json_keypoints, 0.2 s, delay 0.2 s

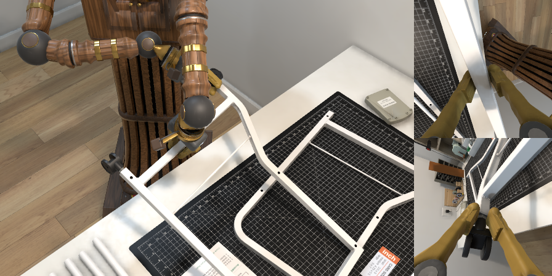R 360 238 995, 25 86 -44, 5 -47 -88, 13. L 558 156 965, -27 -25 -93, -56 -75 36, 17. Camera 1299 251 1878, -65 -2 -76, -5 100 1
{"right": {"points": [329.3, 134.7, 1048.1, 358.9, 245.6, 1009.5, 360.4, 230.3, 980.5]}, "left": {"points": [590.1, 186.7, 1076.5, 547.7, 142.5, 971.6, 568.5, 170.4, 958.1]}}

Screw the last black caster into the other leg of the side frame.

{"right": {"points": [328.3, 130.6, 1039.1, 359.4, 242.5, 1005.6, 357.0, 231.7, 979.4]}, "left": {"points": [589.2, 186.4, 1077.7, 551.1, 148.3, 970.0, 562.2, 163.5, 962.6]}}
